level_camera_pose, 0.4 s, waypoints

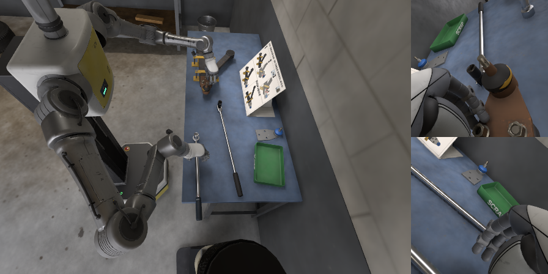R 11 879 390, 0 100 0, 97 0 25, 43, tips 14 21 134, 25 81 135, 7 80 136, -11 81 131. L 90 931 966, 0 100 2, -49 -2 87, 24, tips 15 -30 134, 26 -71 135, 7 -71 135, -11 -43 71. Base. Camera 1025, 6 87 50, 100 -7 0
R503720348500600500597500525043t500500500i500500500m500500500r500500500 L522733492500600502451498587024t500500500i500500500m500500500r500500500 B500500500

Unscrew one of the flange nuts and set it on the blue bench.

Rt500499500 L523732491500600500538500593020t500495499i500501500m500502499r500500499
